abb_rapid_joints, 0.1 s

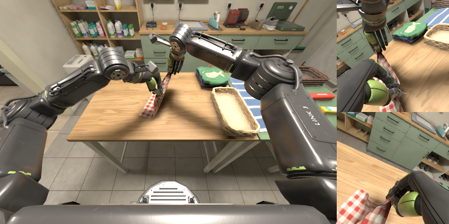R joints 96 13 -85 66 64 -73 68, 649 -9 157, 2 18 -98, 99 -14 -1, 0, tips 13 56 118, 22 54 125, 3 58 126, -12 51 122, -27 52 109. L joints 76 38 -61 115 63 -75 55, 481 41 157, -1 -27 -96, -93 37 -10, 0, tips 15 -44 123, 22 -52 126, 8 -51 127, -13 -47 121, -28 -49 109. Torso joints 316. Base. Head 0 50. Camera 100 1 481, 64 0 -77, 0 -100 0
T_ROB_R: MoveAbsJ [95.9,12.5,-85.3,66.5,64.1,-72.9,68.1], vmax, fine, tool0;
T_ROB_R: g_MoveTo 0.0;
T_ROB_R: Set_thumb [13.2,56.0,117.7];
T_ROB_R: Set_index [22.3,54.1,124.7];
T_ROB_R: Set_middle [2.8,57.8,125.8];
T_ROB_R: Set_ring [-12.3,50.5,121.8];
T_ROB_R: Set_little [-27.5,52.4,109.0];
T_ROB_L: MoveAbsJ [76.0,37.8,-61.4,115.2,62.7,-75.3,55.0], vmax, fine, tool0;
T_ROB_L: g_MoveTo 0.0;
T_ROB_L: Set_thumb [15.4,-44.2,123.4];
T_ROB_L: Set_index [22.3,-51.9,125.9];
T_ROB_L: Set_middle [8.0,-51.0,126.6];
T_ROB_L: Set_ring [-12.7,-46.7,121.3];
T_ROB_L: Set_little [-27.7,-48.8,109.2];
Set_torso [316.4];
Set_base [0.0,0.0,0.0];
Set_head [-0.1,50.0];

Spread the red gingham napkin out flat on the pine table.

T_ROB_R: MoveAbsJ [94.9,14.3,-85.2,67.7,64.6,-73.3,67.9], vmax, fine, tool0;
T_ROB_R: Set_thumb [19.1,71.7,108.4];
T_ROB_R: Set_index [19.3,38.1,117.7];
T_ROB_R: Set_middle [4.6,47.6,121.1];
T_ROB_R: Set_little [-27.4,52.3,109.0];
T_ROB_L: MoveAbsJ [75.5,35.8,-63.1,116.0,59.2,-76.2,57.6], vmax, fine, tool0;
T_ROB_L: Set_thumb [19.8,-75.2,106.2];
T_ROB_L: Set_index [18.8,-32.3,116.0];
T_ROB_L: Set_middle [4.8,-39.4,120.1];
T_ROB_L: Set_ring [-12.7,-47.3,121.1];
T_ROB_L: Set_little [-27.7,-49.3,109.4];
Set_base [-0.1,0.2,0.0];
